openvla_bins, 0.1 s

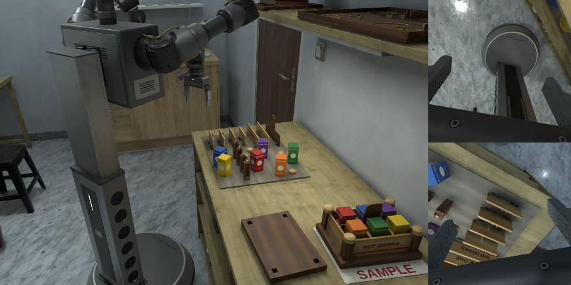R -76 -192 1461, 2 89 46, -79 -26 55, 110. L -355 -399 1565, 2 89 45, 79 26 -55, 110. Base. Camera 770, -2 -89 -46

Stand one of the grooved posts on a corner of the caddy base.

128 128 128 128 128 128 255 128 128 128 128 128 128 255 128 128 118
